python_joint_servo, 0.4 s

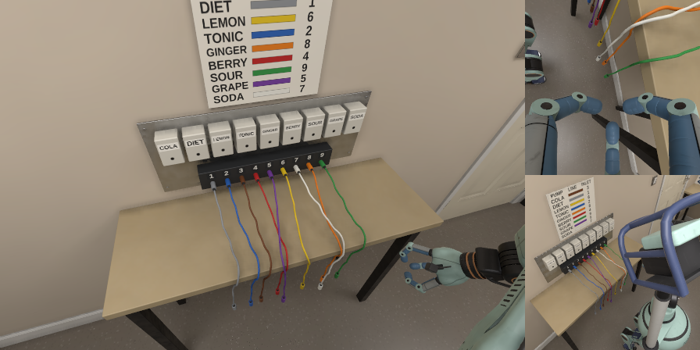R joints 67 40 119 62 51 -87, 247 -300 836, 48 38 -79, 76 -63 16, 30, tips 0 -23 133, 20 11 132, -20 12 133. Torso joints 262. Base. Camera 52 187 1515, 69 -20 -69, -28 -96 0
arm.servo_j([1.175, 0.697, 2.082, 1.087, 0.897, -1.511])
arm.gripper.move(0.030)
arm.move_thumb(0.000, -0.023, 0.133)
arm.move_index(0.020, 0.011, 0.132)
arm.move_middle(-0.020, 0.012, 0.133)
torso.move(0.262)
base.move(0.000, 0.000, 0.000)

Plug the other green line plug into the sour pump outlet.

arm.servo_j([1.217, 0.981, 1.986, 1.270, 1.042, -1.262])
